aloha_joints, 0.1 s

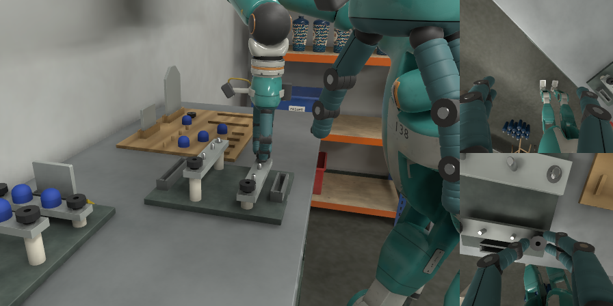R joints 111 69 -95 127 95 -72 -164, 380 -166 916, 0 0 -100, -45 -89 0, 22, tips 0 -19 146, 12 19 147, -12 21 147. L joints 134 69 -106 92 -61 84 -47, 508 232 1076, 0 0 -100, 0 -100 0, 126, tips 0 75 145, 12 -74 147, -12 -74 147. Torso joints 449. Base. Camera 736 435 1180, -40 -84 -36, -91 42 2
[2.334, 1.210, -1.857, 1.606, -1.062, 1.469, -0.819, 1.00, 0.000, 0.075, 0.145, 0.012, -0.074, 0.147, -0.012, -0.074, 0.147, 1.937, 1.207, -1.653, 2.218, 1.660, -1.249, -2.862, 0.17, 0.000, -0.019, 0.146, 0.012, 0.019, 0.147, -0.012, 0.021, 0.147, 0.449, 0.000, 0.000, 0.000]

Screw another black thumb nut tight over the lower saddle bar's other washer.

[2.334, 1.210, -1.857, 1.606, -1.062, 1.469, -0.818, 1.00, 0.000, 0.075, 0.145, 0.012, -0.074, 0.147, -0.012, -0.074, 0.147, 1.937, 1.207, -1.653, 2.218, 1.660, -1.249, -2.861, 0.03, 0.000, 0.000, 0.137, 0.012, 0.003, 0.141, -0.012, 0.005, 0.141, 0.449, 0.000, 0.000, 0.000]
